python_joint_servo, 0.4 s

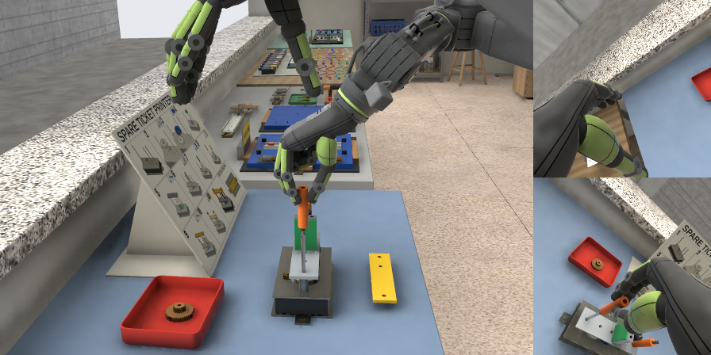R joints 109 55 -107 120 59 -70 76, 500 -211 196, 7 -1 -100, 100 -6 7, 6, tips 15 37 124, 24 57 125, 6 58 125, -10 42 56, -22 41 51. L joints 111 20 -73 80 -107 98 -124, 551 67 410, 0 0 -100, -100 0 0, 96, tips 15 12 123, 21 -106 124, 4 -106 125, -13 -107 122, -28 -104 102. Torso joints 417. Base. Camera 503 619 513, 6 -94 -33, -100 -5 -3
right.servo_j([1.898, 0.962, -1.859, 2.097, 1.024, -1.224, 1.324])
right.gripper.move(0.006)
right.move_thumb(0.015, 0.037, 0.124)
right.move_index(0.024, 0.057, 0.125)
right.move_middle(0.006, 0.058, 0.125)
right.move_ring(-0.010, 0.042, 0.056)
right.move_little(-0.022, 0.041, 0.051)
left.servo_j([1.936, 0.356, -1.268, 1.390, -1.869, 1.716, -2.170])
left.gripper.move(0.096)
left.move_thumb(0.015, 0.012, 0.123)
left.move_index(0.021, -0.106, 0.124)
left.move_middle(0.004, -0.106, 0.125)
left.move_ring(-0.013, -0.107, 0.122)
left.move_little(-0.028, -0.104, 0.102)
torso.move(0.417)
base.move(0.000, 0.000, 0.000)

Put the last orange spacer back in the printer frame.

right.servo_j([1.827, 0.958, -1.880, 2.099, 0.937, -1.194, 1.368])
right.gripper.move(0.000)
right.move_thumb(0.015, 0.047, 0.121)
right.move_index(0.022, 0.051, 0.123)
right.move_middle(0.006, 0.053, 0.123)
right.move_ring(-0.010, 0.043, 0.055)
right.move_little(-0.021, 0.042, 0.051)
